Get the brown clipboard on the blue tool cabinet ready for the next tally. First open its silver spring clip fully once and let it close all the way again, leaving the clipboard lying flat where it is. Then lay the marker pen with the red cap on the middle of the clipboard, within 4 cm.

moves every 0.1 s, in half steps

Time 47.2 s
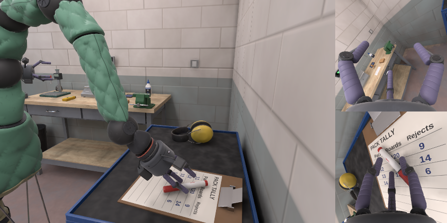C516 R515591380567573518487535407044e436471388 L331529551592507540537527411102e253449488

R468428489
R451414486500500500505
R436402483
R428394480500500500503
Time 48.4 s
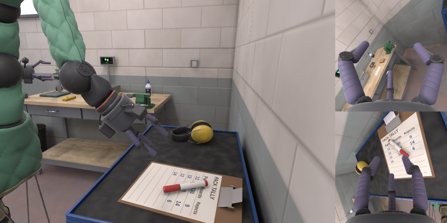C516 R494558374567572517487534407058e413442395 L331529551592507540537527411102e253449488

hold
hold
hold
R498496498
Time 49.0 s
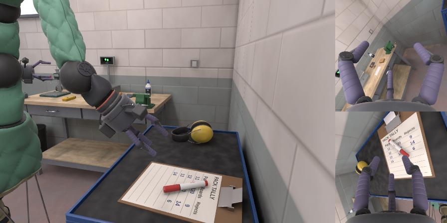C516 R494558374567572517487534407058e413442395 L331529551592507540537527411102e253449488

done
